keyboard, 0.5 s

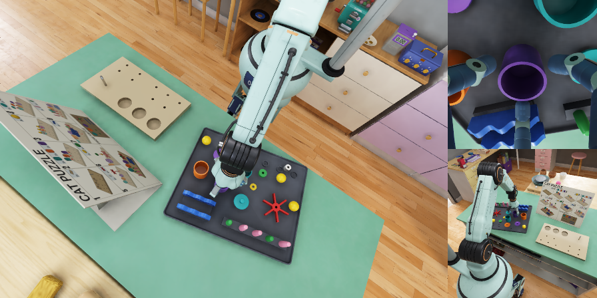R 91 635 174, 0 100 0, 40 0 -92, 59, tips 0 -38 146, 33 19 146, -33 19 146. Base. Camera 688, 13 90 42, 99 -14 0

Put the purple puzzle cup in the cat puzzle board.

> f7 x16 thumb 0 4 0 index -5 -2 1 middle 5 -3 1
